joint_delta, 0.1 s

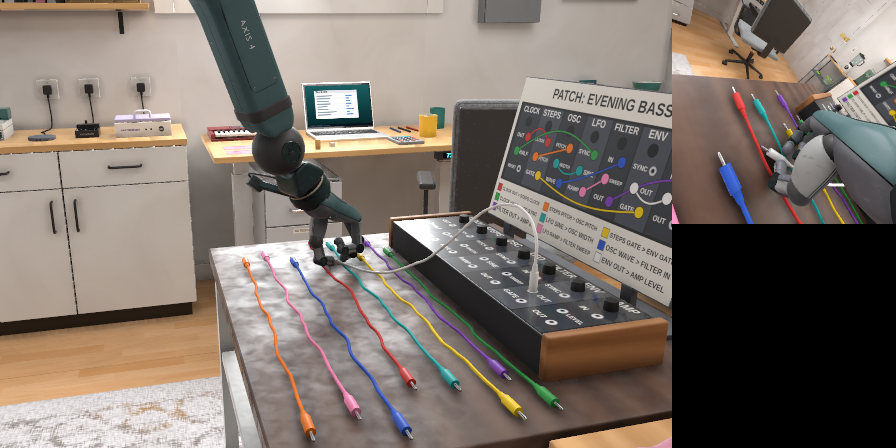R joints 4 58 102 -17 -4, 639 -26 818, 0 -4 -100, 100 -1 0, 5, tips 18 33 106, 18 61 107, 6 43 74. Torso joints 705. Camera -10 -821 1188, 61 75 -28, 77 -63 -1

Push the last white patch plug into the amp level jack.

R501500506496499501t500500500i500501501m500500500
